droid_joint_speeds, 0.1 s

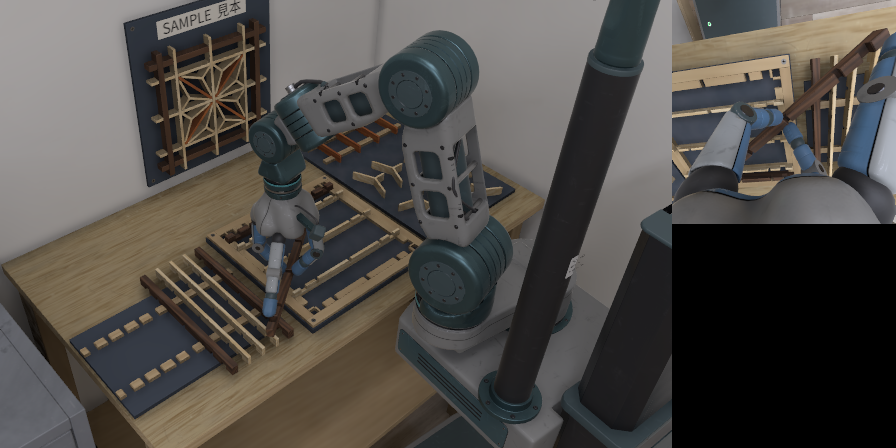R joints -86 68 11 123 1 49 -26, 359 256 885, -5 -2 -100, 73 68 -6, 7, tips 0 -15 156, 129 0 133, 0 11 158, -129 0 133. Torso joints 558. Base. Camera -408 785 1759, 59 -49 -64, -60 -80 5

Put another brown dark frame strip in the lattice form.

[0.21, 0.63, -0.47, 0.60, -0.10, -0.23, 0.11, 1.00, 0.000, 0.000, 0.000, 0.000, 0.000, 0.000, 0.000, 0.000, 0.000, 0.000, 0.000, 0.000, 0.000, 0.000, 0.000, 0.00]
